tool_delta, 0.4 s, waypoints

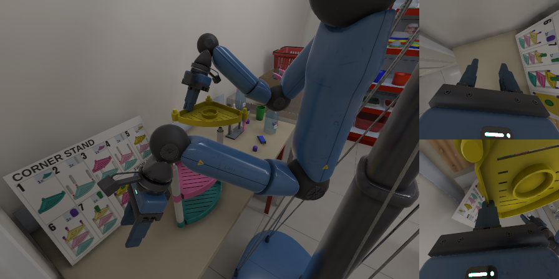R -78 298 678, -32 88 -34, 73 0 -68, 2. L -175 407 261, -44 86 -24, -49 0 87, 48. Base. Camera 1460, 0 54 84, 100 0 0

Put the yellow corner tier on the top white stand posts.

R407559546474500451498 L500500500 B500500500
